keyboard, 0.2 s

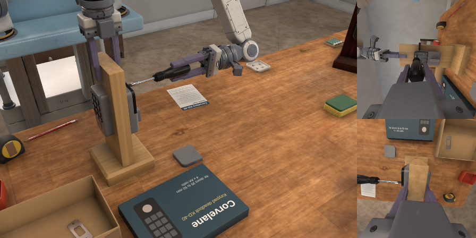R -165 365 667, 0 100 0, -85 0 -53, 35. L -12 426 785, -86 0 -52, -7 99 11, 33. Camera 649, 0 60 80, 100 1 0

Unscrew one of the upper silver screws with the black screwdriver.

R> x10 L> r2 s1 i20 j12 x10
